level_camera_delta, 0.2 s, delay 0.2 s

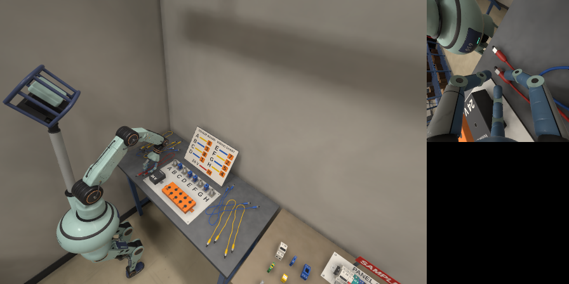R -427 1157 1017, -43 70 -57, 42 71 56, 27, tips 0 -22 147, 19 11 147, -18 11 147. Base. Camera 1191, 5 64 77, 100 -7 0

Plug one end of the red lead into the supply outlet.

R497520496500500500500t500500500i500500500m500500500
